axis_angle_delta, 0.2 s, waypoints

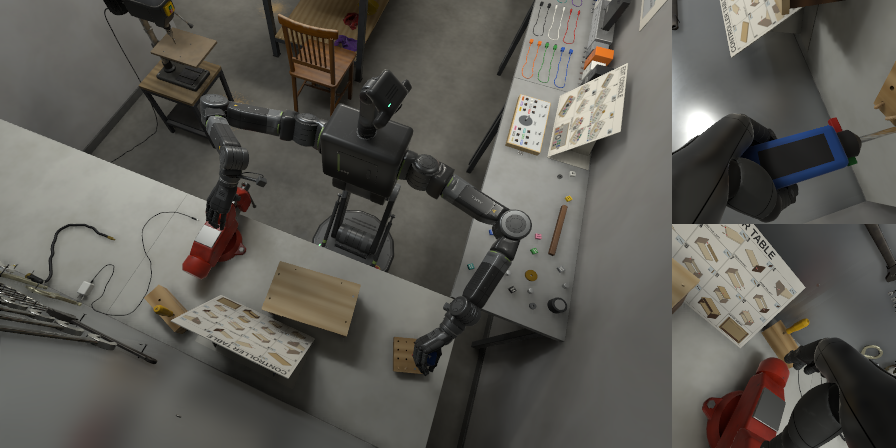R 401 -328 333, 0 -17 -98, 100 0 0, 96, tips 15 -12 123, 21 105 124, 4 106 125, -13 107 121, -28 104 102. L 575 463 205, 79 33 -52, -40 92 -3, 8, tips 13 -32 123, 20 -63 124, 5 -48 123, -12 -56 122, -28 -56 109. Base. Camera 710 220 1380, -37 -17 -91, -41 91 -1

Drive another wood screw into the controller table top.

right position: 0.1 0.1 0.0; rotation: 0.63 0.78 -0.01 0.1; gripper: 9.6; thumb: 0.0 0.0 0.0; index: 0.0 0.0 0.0; middle: 0.0 0.0 0.0; ring: 0.0 0.0 0.0; little: 0.0 0.1 0.0
left position: 0.1 -0.1 2.3; rotation: 0.19 -0.98 -0.04 0.2; gripper: 0.0; thumb: 0.1 -1.3 -0.3; index: 0.0 0.9 -0.2; middle: 0.0 0.1 0.0; ring: 0.0 0.2 -0.1; little: 0.0 0.0 0.0
base: 0.0 0.0 0.0
